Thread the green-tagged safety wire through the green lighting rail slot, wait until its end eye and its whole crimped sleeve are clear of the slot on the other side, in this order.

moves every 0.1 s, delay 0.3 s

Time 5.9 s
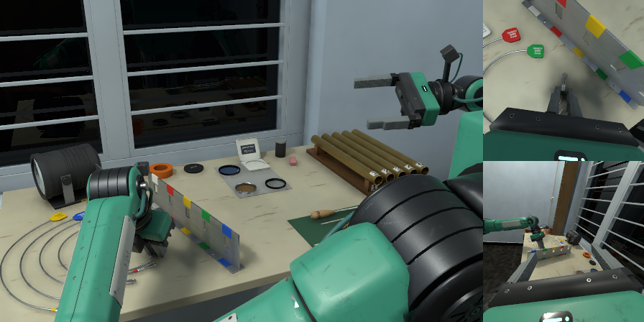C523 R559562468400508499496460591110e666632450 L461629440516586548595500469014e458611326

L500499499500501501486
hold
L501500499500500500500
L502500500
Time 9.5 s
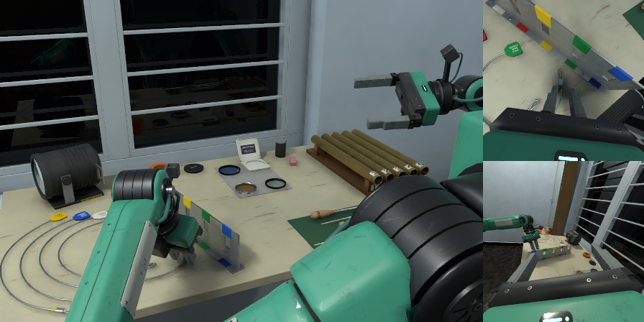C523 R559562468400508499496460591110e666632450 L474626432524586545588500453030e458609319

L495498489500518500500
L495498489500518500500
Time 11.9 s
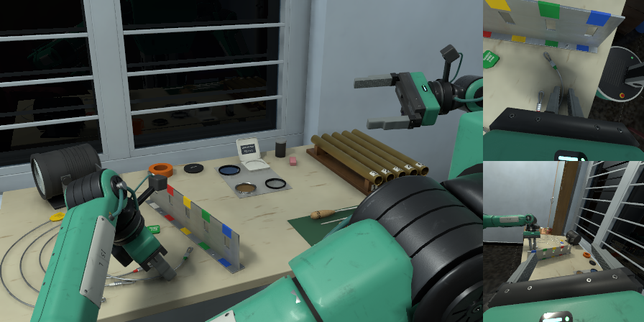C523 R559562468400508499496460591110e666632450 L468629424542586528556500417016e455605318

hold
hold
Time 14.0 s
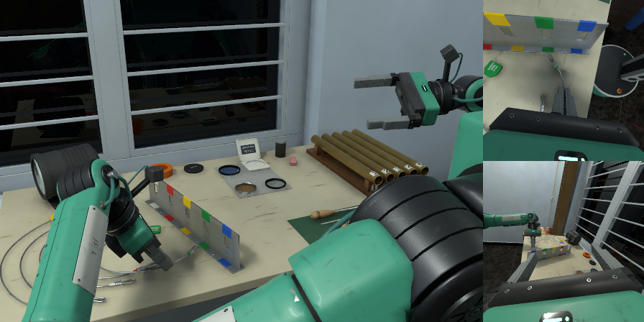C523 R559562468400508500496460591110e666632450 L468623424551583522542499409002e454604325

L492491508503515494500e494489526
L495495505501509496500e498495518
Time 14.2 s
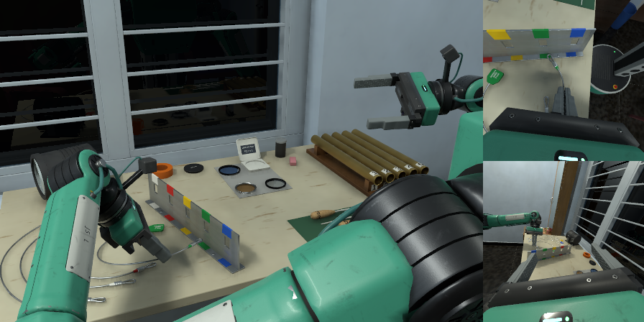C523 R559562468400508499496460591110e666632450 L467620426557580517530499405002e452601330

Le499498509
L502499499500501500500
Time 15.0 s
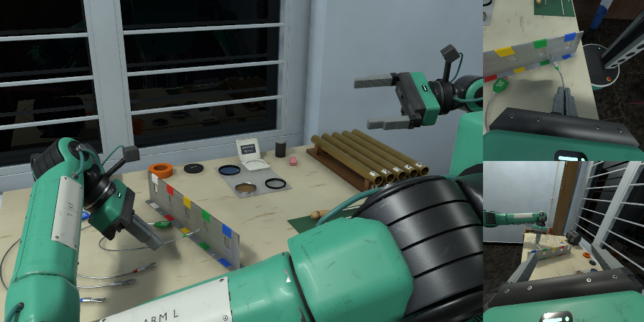C523 R559562468400508499496460591110e666632450 L464617429565576508512500401002e450598336

L508502508
L508500507
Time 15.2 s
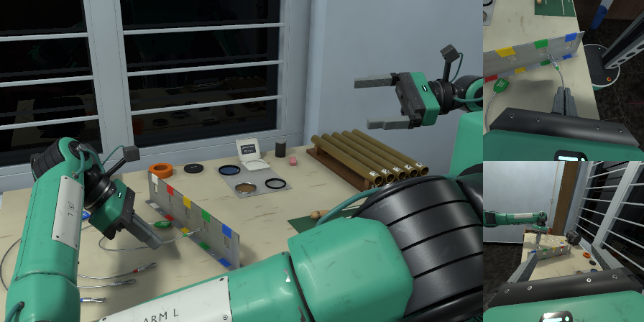C523 R559562468400508499496460591110e666632450 L464617430565576508512500401002e450596337

L509500507
L510500507501497500500
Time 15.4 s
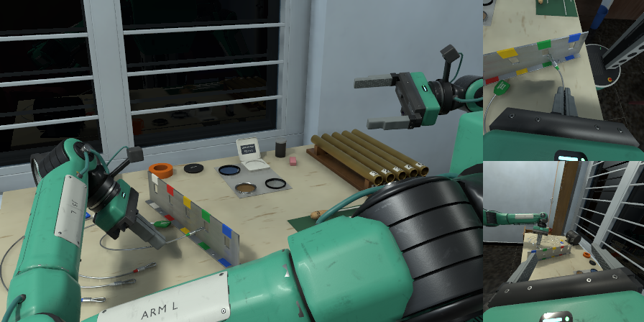C523 R559562468400508499496460591110e666632450 L465618432565576508512500401002e450596339

L512500507501494500500
L513500507500492500500
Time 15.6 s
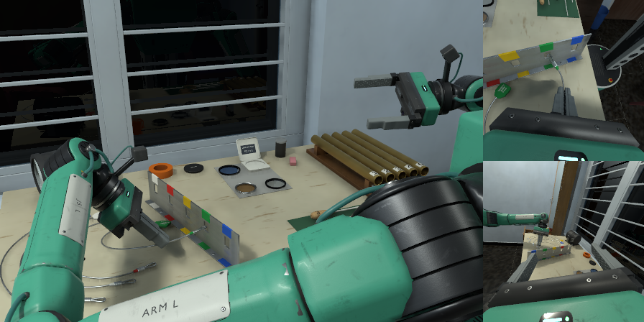C523 R559562468400508499496460591110e666632450 L467619434565576508512500401002e450597340

L514500508500490500500
L515500510500489500500
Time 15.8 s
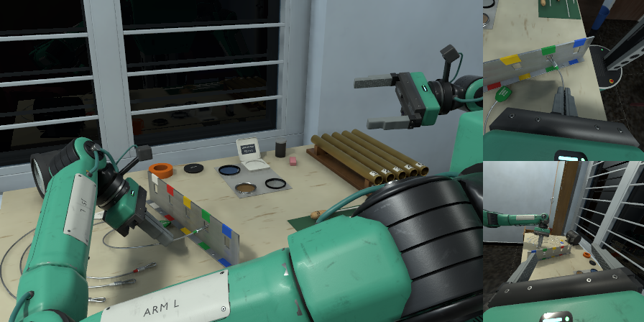C523 R559562468400508499496460591110e666632450 L469619436565576511516500401002e450598340

L514500511501488500500
L515500512501487500500
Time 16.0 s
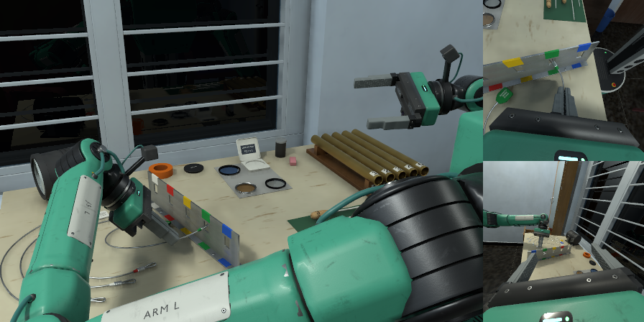C523 R559562468400508499496460591110e666632450 L472619437564576513521500402002e451598339

L515500513500487500500
L514501512500488500500
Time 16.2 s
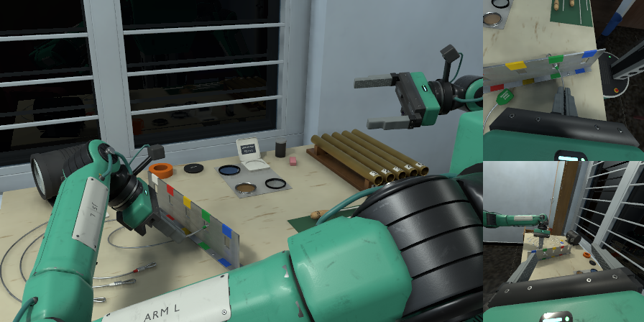C523 R559562468400508499496460591110e666632450 L474620439563576519529500404002e451599338

L512502510500490500500
L507502505500494500500
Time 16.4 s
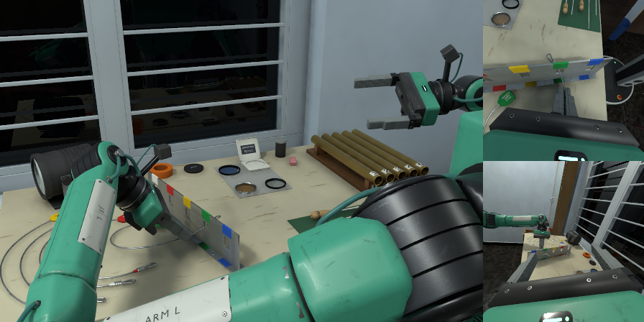C523 R559562468400508499496460591110e666632450 L478620443560576526540500408002e451600337

hold
hold
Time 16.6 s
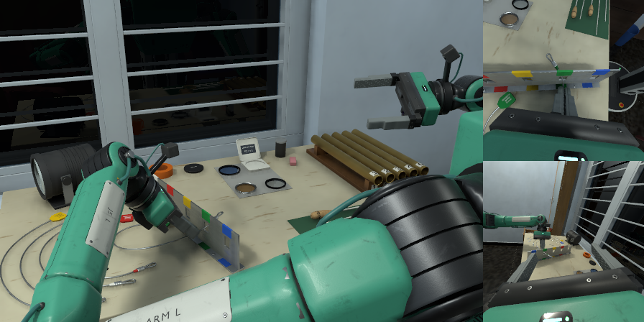C523 R559562468400508499496460591110e666632450 L480620444558576530546500411002e451601337

hold
L501499499500500501518
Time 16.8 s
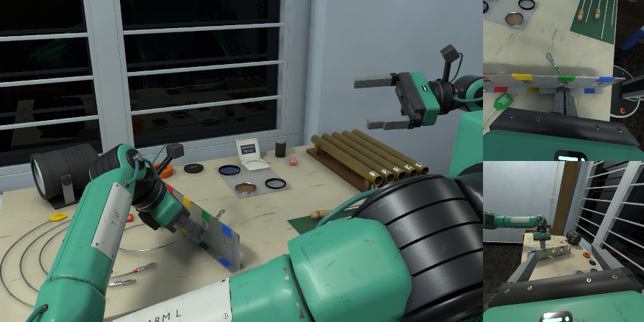C523 R559562468400508499496460591110e666632450 L481621445557576532549500413002e452601337

hold
hold
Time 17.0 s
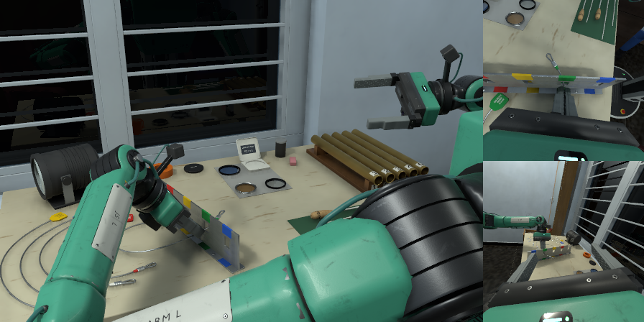C523 R559562468400508499496460591110e666632450 L481621445557576532549500413002e452601337

hold
L501498500
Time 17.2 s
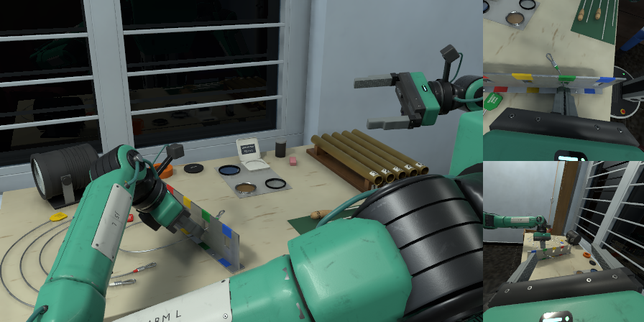C523 R559562468400508499496460591110e666632450 L481621445557576532549500413020e452601337

L498491497
L493481493500500500520
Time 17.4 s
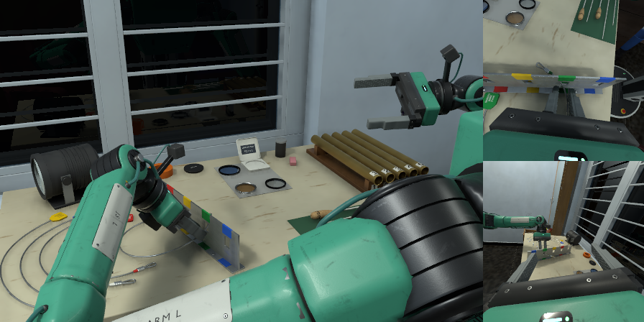C523 R559562468400508499496460591110e666632450 L481621445557576532549500413020e452601337

L489469490500500501500
L489459490498500503540
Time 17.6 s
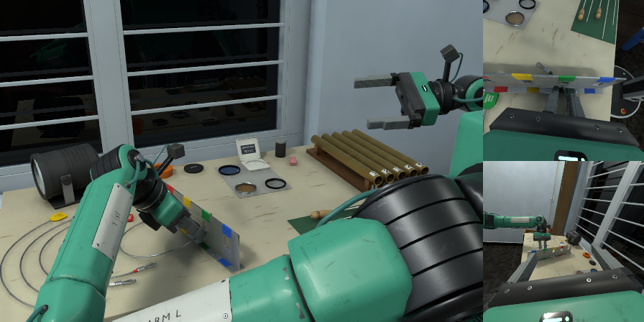C523 R559562468400508499496460591110e666632450 L481621445557576532549500413020e451600337

L490454491496500507533
L492453492495501510530
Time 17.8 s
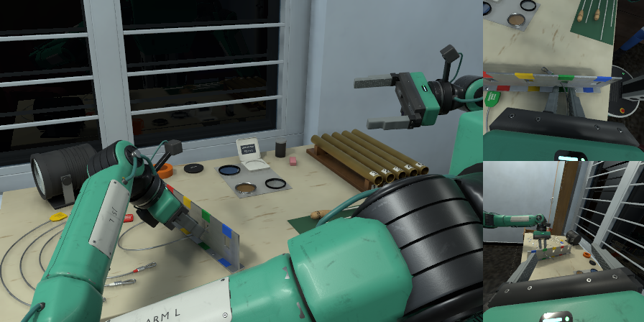C523 R559562468400508499496460591110e666632450 L479616444557576532549500413036e450597336

L494458494495501510500
L496465496496500508500
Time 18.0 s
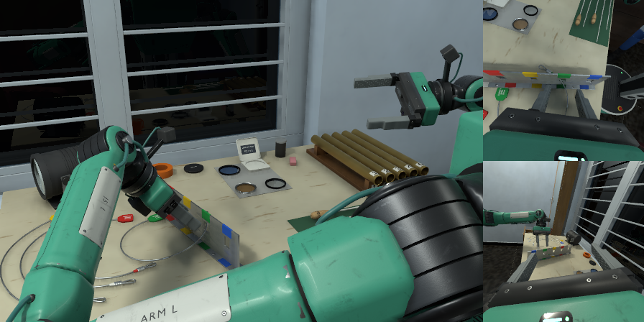C523 R559562468400508499496460591110e666632450 L475605441553579530549500413073e448593337

L498478497497500504500
L500490498499500502500
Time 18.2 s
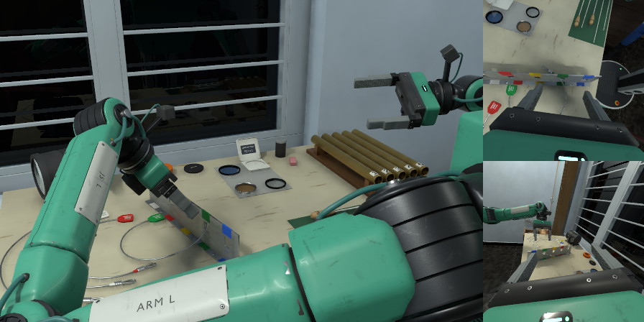C523 R559562468400508499496460591110e666632450 L474598440548583527548501412090e447589341

hold
hold
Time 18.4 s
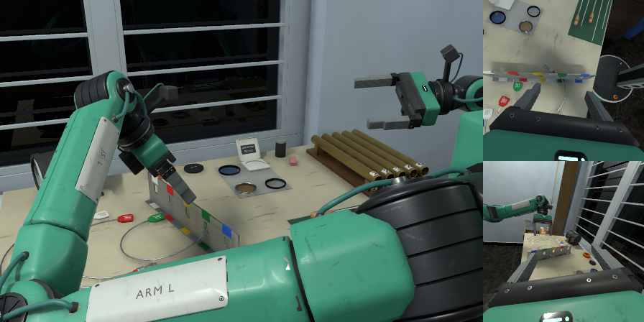C523 R559562468400508499496460591110e666632450 L473591439544587525548500412090e446586343

hold
hold
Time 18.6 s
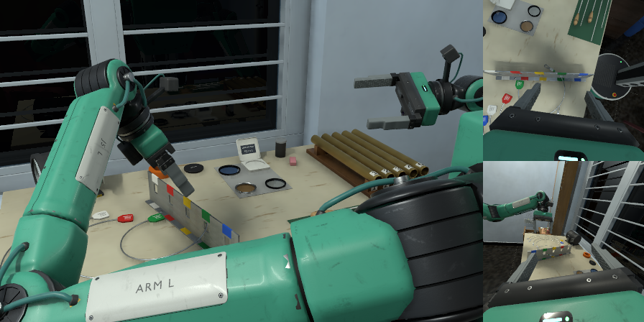C523 R559562468400508499496460591110e666632450 L473590439543587524548501412090e446586343

hold
hold
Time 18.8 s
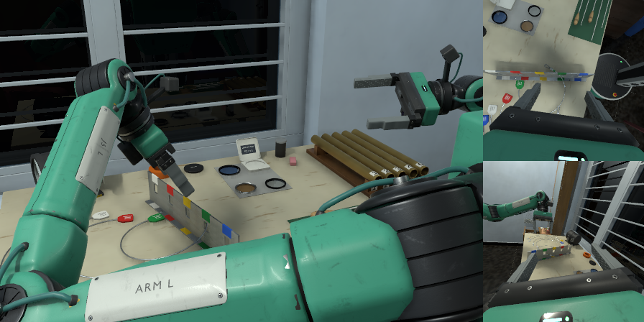C523 R559562468400508499496460591110e666632450 L473590439543587524548501412090e446586343

hold
hold
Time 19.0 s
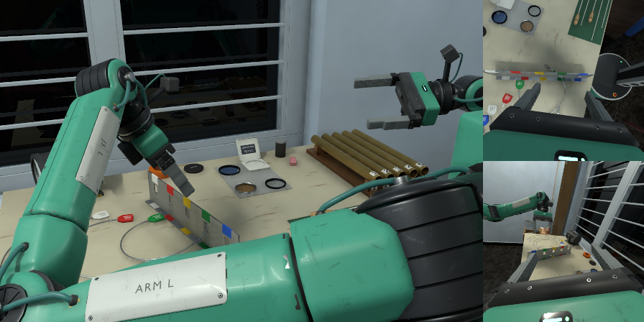C523 R559562468400508499496460591110e666632450 L473590439543587524548501412090e446586343

hold
hold
